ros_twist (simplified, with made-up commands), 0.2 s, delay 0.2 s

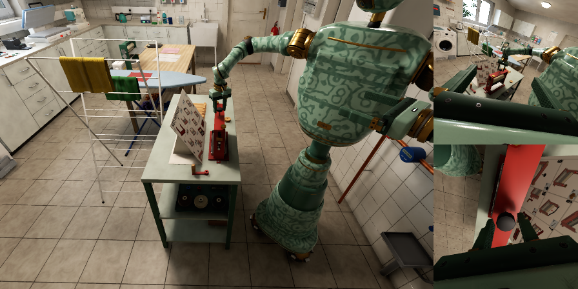R 269 -505 259, 0 0 -100, 94 -33 0, 46. L 438 102 593, -21 -98 -7, -98 20 9, 110. Base. Camera 1022 150 834, -58 -51 -64, -68 74 2

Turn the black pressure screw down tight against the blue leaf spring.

right_twist: {linear: {x: 0.003, y: 0.005, z: -0.001}, angular: {x: 0.00, y: 0.04, z: 1.92}}
right_gripper: {position: 0.046}
left_twist: {linear: {x: 0.000, y: 0.000, z: 0.000}, angular: {x: 0.00, y: 0.00, z: 0.00}}
left_gripper: {position: 0.110}
cmd_vel: {linear: {x: 0.000, y: 0.000}, angular: {z: 0.00}}
